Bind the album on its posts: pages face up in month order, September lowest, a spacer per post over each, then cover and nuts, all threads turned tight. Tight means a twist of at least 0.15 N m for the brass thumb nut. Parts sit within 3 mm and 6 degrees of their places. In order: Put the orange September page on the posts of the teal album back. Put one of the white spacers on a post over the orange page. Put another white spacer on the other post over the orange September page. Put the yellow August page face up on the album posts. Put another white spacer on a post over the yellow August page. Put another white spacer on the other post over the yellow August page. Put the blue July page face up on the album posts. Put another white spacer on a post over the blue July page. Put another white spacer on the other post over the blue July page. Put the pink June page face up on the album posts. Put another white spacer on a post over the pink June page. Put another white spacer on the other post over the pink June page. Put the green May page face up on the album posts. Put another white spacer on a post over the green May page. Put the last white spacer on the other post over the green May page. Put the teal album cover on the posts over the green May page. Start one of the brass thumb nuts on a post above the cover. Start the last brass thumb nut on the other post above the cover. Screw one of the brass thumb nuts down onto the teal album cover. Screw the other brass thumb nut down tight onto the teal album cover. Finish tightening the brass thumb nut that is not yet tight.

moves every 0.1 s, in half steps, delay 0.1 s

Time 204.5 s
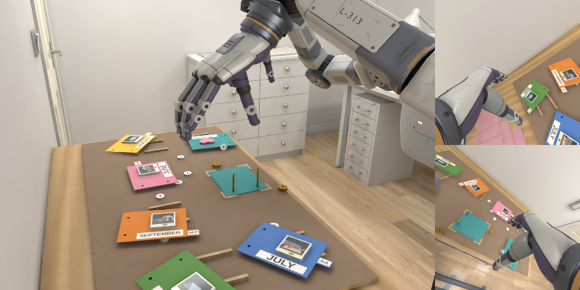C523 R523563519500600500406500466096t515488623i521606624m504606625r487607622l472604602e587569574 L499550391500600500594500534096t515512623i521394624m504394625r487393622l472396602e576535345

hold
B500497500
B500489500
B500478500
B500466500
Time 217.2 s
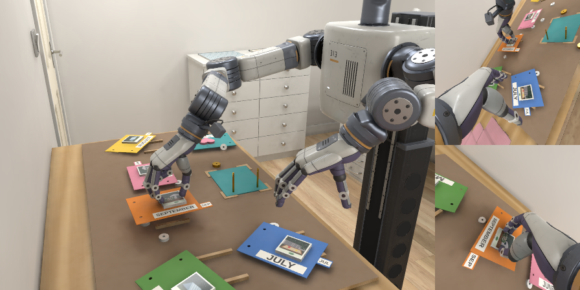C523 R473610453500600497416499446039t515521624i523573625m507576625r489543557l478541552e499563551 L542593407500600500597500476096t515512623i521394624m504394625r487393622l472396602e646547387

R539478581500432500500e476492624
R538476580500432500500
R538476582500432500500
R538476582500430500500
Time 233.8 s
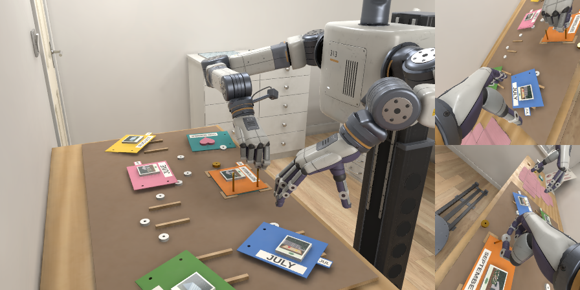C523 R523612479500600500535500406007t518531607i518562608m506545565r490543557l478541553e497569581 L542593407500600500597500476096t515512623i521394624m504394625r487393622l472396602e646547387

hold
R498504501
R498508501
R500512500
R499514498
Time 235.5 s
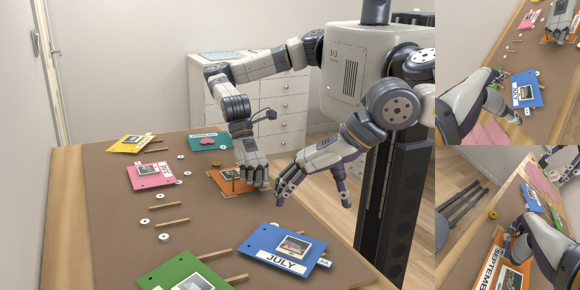C523 R523627479500600500535500406007t517531606i518562608m506545565r490543558l478541553e499576581 L542593407500600500597500476096t515512623i521394624m504394625r487393622l472396602e646547387

Rt500501500i500499500
Rt500499500i500501500
Rt500496501i500503500
Rt500494501i500505499
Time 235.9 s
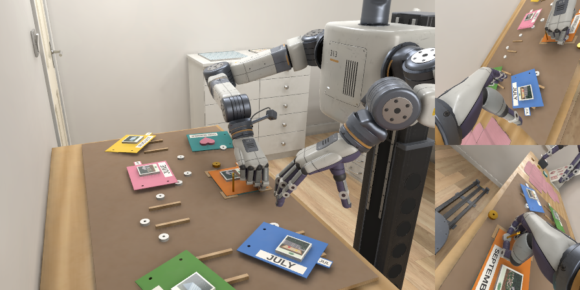C523 R523627479500600500535500406009t518530606i518564608m506545565r490543558l478541553e499576581 L542593407500600500597500476096t515512623i521394624m504394625r487393622l472396602e646547387

Rt499493502i499505500m500499504r500498503l501499502
Rt499497500m500500506r500498504l500499504
Rm500499507r500499502
Rt500501499m500500505r500500502l500500503
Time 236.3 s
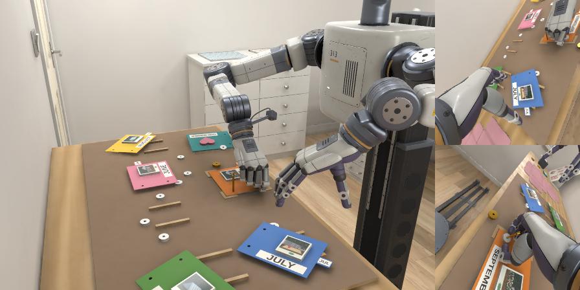C523 R523627479500600500535500406017t517524607i517569608m506544571r490541561l478540556e499576581 L542593407500600500597500476096t515512623i521394624m504394625r487393622l472396602e646547387

Rr500500502
Rm500500502l500500502
Rr500500502l500500501
Rr500500502
R500496500t500498500i500502499l501499501
R500478500r500499502
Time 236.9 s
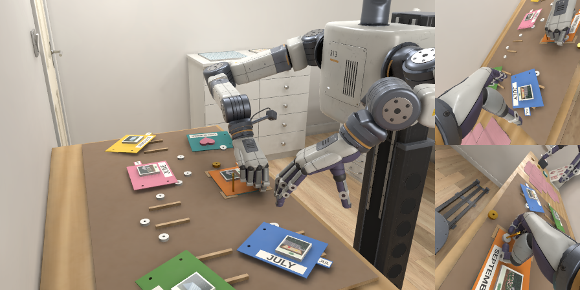C523 R523627479500600500535500406016t517525606i517569608m506543574r490541565l478540558e499576581 L542593407500600500597500476096t515512623i521394624m504394625r487393622l472396602e646547387

R496456501i500502500
R485438507
R470432514
R448446524
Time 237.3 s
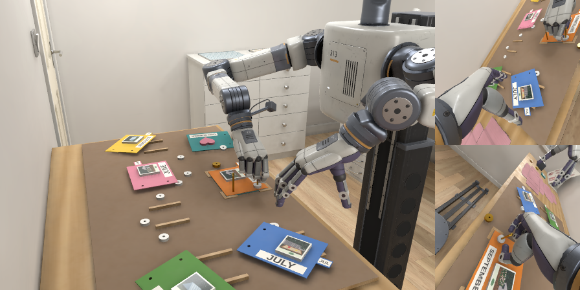C523 R520617480500600500535500406019t517523606i517571608m506543574r490540566l479539559e498570583 L542593407500600500597500476096t515512623i521394624m504394625r487393622l472396602e646547387

R427466530
R415488537
R409502540
R407508541
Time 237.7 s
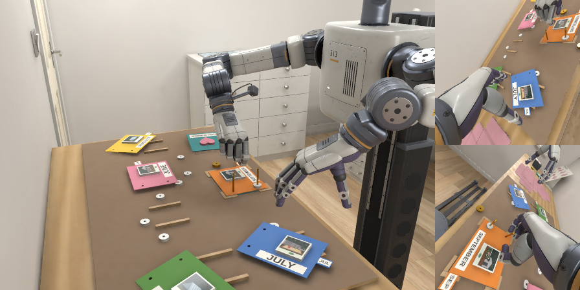C523 R505611486500600500535500406019t517523606i517571608m506543574r490540566l479539559e498568590 L542593407500600500597500476096t515512623i521394624m504394625r487393622l472396602e646547387

R407510541e504496525
R409510540501502502500
R413512539
R422516534
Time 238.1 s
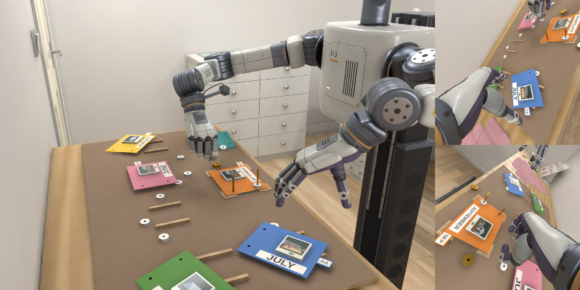C523 R486613495500600500534500406019t517523606i517571608m506543574r490540566l479539559e499568594 L542593407500600500597500476096t515512623i521394624m504394625r487393622l472396602e646548387

R439520526500500500500
R461524516
R485524507
R497516502
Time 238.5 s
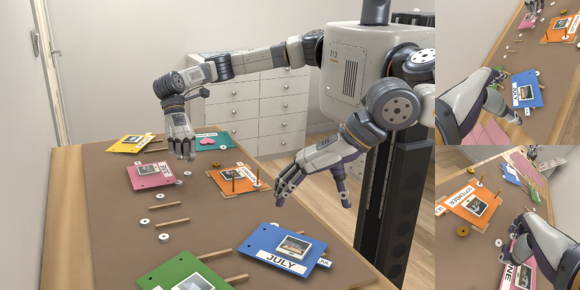C523 R474617500500600500534500406019t517523606i517571608m506543574r490540566l479539559e500570594 L542593407500600500597500476096t515512623i521394624m504394625r487393622l472396602e646548387

R500506500
hold
hold
hold
R502520499
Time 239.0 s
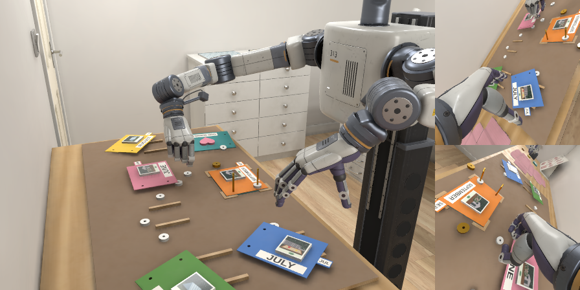C523 R474619500500600500534500406019t517523606i517571608m506543574r490540566l479539559e500571594 L542593407500600500597500476096t515512623i521394624m504394625r487393622l472396602e646548387

R500540497
R500546497
R499538498e502510496
R500530500
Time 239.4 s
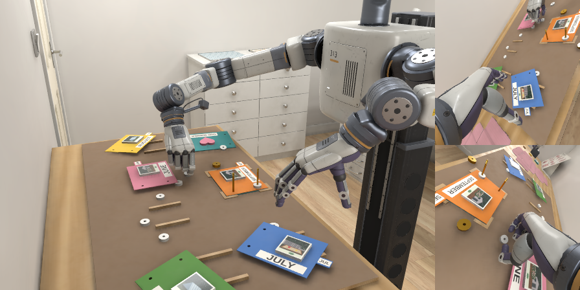C523 R474628500500600500534500406019t517523606i517571608m506543574r490540566l479539559e501574593 L542593407500600500597500476096t515512623i521394624m504394625r487393622l472396602e646548387

R500518500
R503510500
R501508502
hold
Rt500505500i500496501
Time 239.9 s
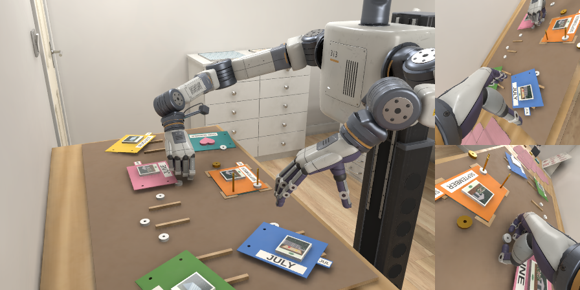C523 R474629499500600499534500406019t517523606i517570607m506543574r490540566l479539559e501575593 L542593407500600500597500476096t515512623i521394624m504394625r487393622l472396602e646547387

hold
hold
Rt501502500i501496500
Ri501496500
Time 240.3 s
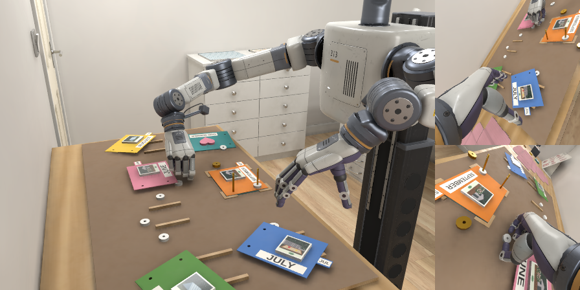C523 R474629499500600499534499406012t517528606i517567607m506543574r490540566l479539559e501575593 L542593407500600500597500476096t515512623i521394624m504394625r487393622l472396602e646547387

Rt501502500
Ri500496501
Rt501503501i500496501
Ri500496501
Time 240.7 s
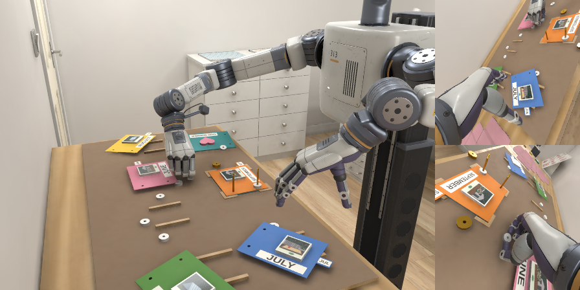C523 R475629499500600499534499406010t517530606i518565607m506543574r490540566l479539559e501575593 L542593407500600500597500476096t515512623i521394624m504394625r487393622l472396602e646547387

Rt500503500i500501500
Rt500503500
Rt500503500i500501500
Rt500499500i500497500
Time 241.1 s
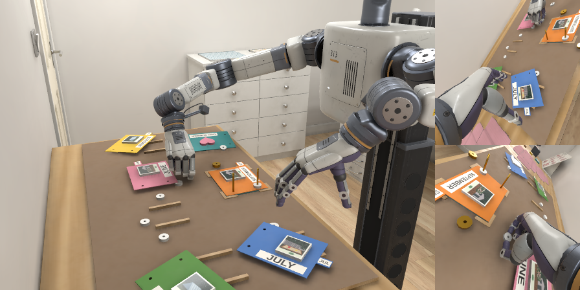C523 R474629499500600500534500406008t517532606i518566607m506543574r490540566l479539559e501575593 L542593407500600500597500476096t515512623i521394624m504394625r487393622l472396602e646547387

Rt500501499i500494499m500500497r500501498l500500498
Rt501503498i501493498r500500497
Ri501495499m500500497l501500497
Rm500500497r500500497
